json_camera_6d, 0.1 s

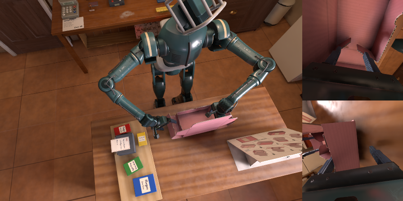R 114 165 1080, 66 25 71, -71 50 50, 100. L 407 107 1074, 2 41 91, -16 -90 40, 68. Base. Camera 1984, -2 -39 -92
{"right": {"position": [0.114, 0.165, 1.080], "rotation": [0.229, 0.832, -0.506, -0.712, 0.497, 0.496], "gripper": 0.100}, "left": {"position": [0.407, 0.107, 1.074], "rotation": [-0.987, 0.156, -0.050, -0.162, -0.900, 0.403], "gripper": 0.068}, "base": [0.000, 0.000, 0.000]}

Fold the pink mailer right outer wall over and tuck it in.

{"right": {"position": [0.129, 0.163, 1.080], "rotation": [0.232, 0.829, -0.508, -0.686, 0.510, 0.519], "gripper": 0.106}, "left": {"position": [0.405, 0.109, 1.087], "rotation": [-0.988, 0.147, -0.051, -0.155, -0.909, 0.386], "gripper": 0.068}, "base": [0.000, 0.000, 0.000]}
